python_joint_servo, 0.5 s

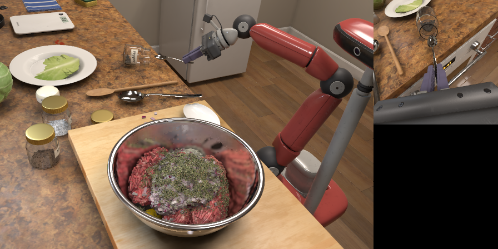R joints 28 -27 -22 104 9 53 156, 291 -290 952, 69 -39 -61, -50 -87 0, 7. Torso joints 193. Camera 882 704 1555, -42 -67 -61, -88 47 10
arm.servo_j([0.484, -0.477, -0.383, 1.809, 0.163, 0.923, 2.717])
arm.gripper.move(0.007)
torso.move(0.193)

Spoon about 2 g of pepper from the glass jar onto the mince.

arm.servo_j([0.500, -0.458, -0.302, 1.795, -0.004, 0.913, 2.731])
arm.gripper.move(0.000)
